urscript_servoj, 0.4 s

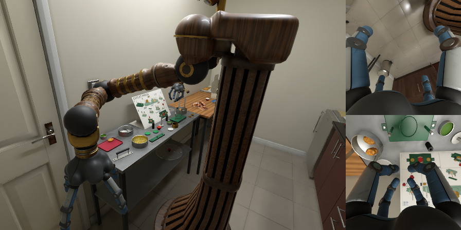R joints 101 107 -129 119 73 -34 -5, 423 -671 199, 29 -8 -95, 84 50 21, 40, tips 0 -30 179, 30 0 179, 0 30 179, -30 0 179. L joints -6 70 99 133 -70 -97 -37, 289 586 241, 0 0 -100, 0 -100 0, 195, tips 0 110 179, 110 0 179, 0 -110 179, -110 0 179. Torso joints 504. Base. Camera -58 900 731, 27 -88 -40, -94 -32 6
servoj([1.7611, 1.8601, -2.2445, 2.0691, 1.2689, -0.5922, -0.0912]) # right
rq_move(202) # right
set_thumb([0.000, -0.030, 0.179]) # right
set_index([0.030, 0.000, 0.179]) # right
set_middle([0.000, 0.030, 0.179]) # right
set_ring([-0.030, 0.000, 0.179]) # right
servoj([-0.1131, 1.2294, 1.7237, 2.3211, -1.2170, -1.6942, -0.6418]) # left
rq_move(0) # left
set_thumb([0.000, 0.110, 0.179]) # left
set_index([0.110, 0.000, 0.179]) # left
set_middle([0.000, -0.110, 0.179]) # left
set_ring([-0.110, 0.000, 0.179]) # left
set_torso([0.504])
set_base([0.000, 0.000, 0.0000])

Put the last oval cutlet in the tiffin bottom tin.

servoj([1.6456, 1.7857, -2.2101, 2.1744, 1.1157, -0.7551, 0.1748]) # right
servoj([-0.1129, 1.2287, 1.7250, 2.3204, -1.2158, -1.6938, -0.6417]) # left
set_base([0.000, 0.000, -0.0004])
